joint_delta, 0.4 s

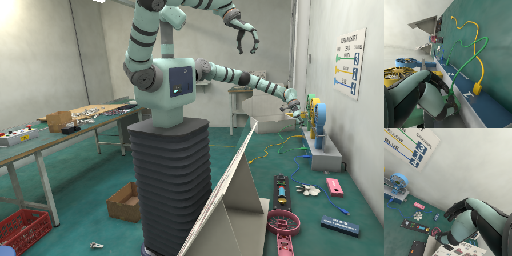R joints 137 53 -93 105 -112 99 -125, 432 -53 513, -1 0 -100, 99 -15 0, 35, tips 12 15 104, 18 63 106, 4 63 105. L joints 46 68 -60 53 -50 56 35, 556 475 103, 53 9 -84, -18 98 -1, 2, tips 16 -28 91, 16 -48 92, 5 -37 53. Torso joints 321. Base. Camera 761 -918 485, -55 79 -27, 83 55 -7

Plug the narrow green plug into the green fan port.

R500500500500500500500499t500500500i500500500 L497501504512500477503498t502481488i504517488m500500500 B500500500
